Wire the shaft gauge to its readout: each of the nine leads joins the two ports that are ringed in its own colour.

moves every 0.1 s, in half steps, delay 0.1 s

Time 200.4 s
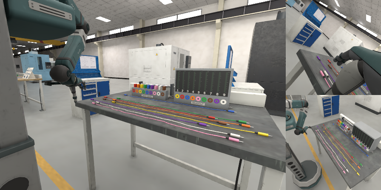C511 R406537443496588547502453588096t515488623i521606624m504606625e410441456

hold
Rm500498500
Ri498500500m500481499
Ri496500500m500456485
Ri495500500m501445462
Rm502458456
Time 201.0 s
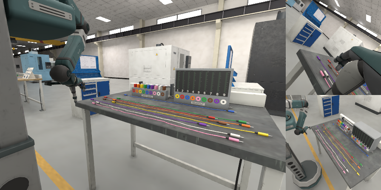C511 R406537443496588547502453588086t515488623i518605624m504573618e410441456

Ri498500500m502481468
Rm501495486
Rm501499493
Rm500500495
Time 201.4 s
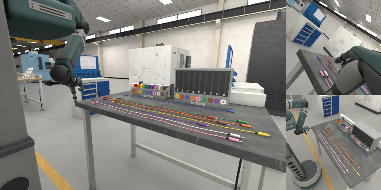C511 R406537443496588547502453588072t515488623i516605624m506543578e410441456

R500504500m500500497
R500516500e500516500
R500530500e500530500
R500540500e500540500
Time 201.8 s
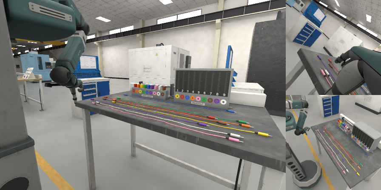C511 R406540443496588547502453588072t515488623i516605624m506544575e410443456

R500550500e501548498
R500548500e501546498
R500536500e500536500
R500534500e500534500
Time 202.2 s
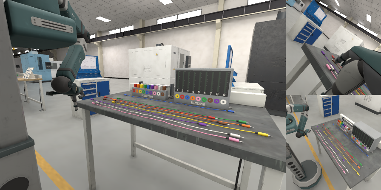C511 R406550444495588547502453588072t515488623i516605624m506544575e410453455

R500532500e500534500
R501536498e500538500
R500540500e500540500
R500540500e500540500
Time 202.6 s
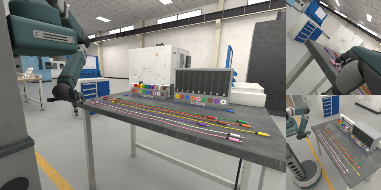C511 R406558443496588547502453588072t515488623i516605624m506544575e410461456

R500538500e500538500
R500532500e502534501
R500520500e500524503
hold
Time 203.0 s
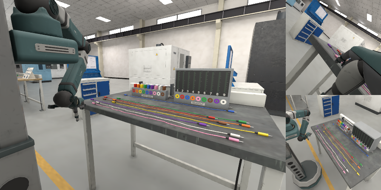C511 R406566443495588547502453588072t515488623i516605624m506544575e410469456

R500502500
hold
hold
hold
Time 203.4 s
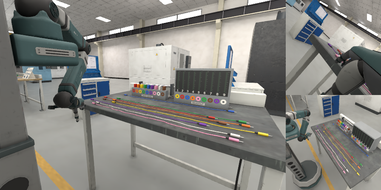C511 R406566443495588547502453588072t515488623i516605624m506544575e410470456

R503498519500502503500t500508501i499493501
R508498545502506504500t500512501i499489501
R512496567504508505500t500513501i500487501
R516490582503510507500t500511497i500487493
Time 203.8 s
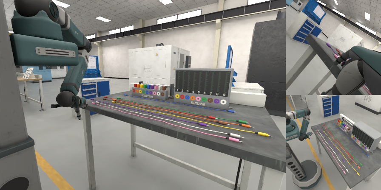C511 R407566450495587548505452587058t515497624i515596625m506544575e411467457

R522484591501510508500t500511491i500487487
R525480593501510508500t501513483i501488483
R526476592501510508500t500510485i501490488
R529472591501510508500t500511490i501490495
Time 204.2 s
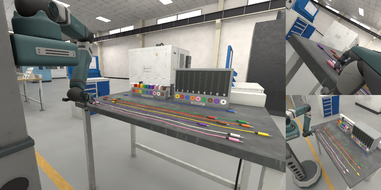C511 R411562470493586550515451586033t517513613i516578610m506544575e415454458

R533470589501512508500t500511496i501490499
R537466587501512508500t502511499i501495500
R538464585499512509500t501508500i500495500
R542462583497512508500t500498500i501497499m500500499
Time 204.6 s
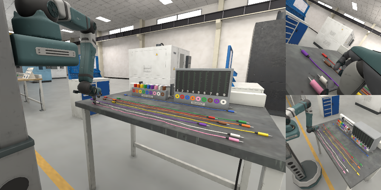C511 R418556490492585551526452584016t517525606i517569608m506544574e420440457

R548460582496512509500t500505497i502489495m500500497
R553460578494514513500t500499500i500499500m500501500
R559464573488516514500t500502500m500500501
R564468566484516513500t500503499i500498500m500500501
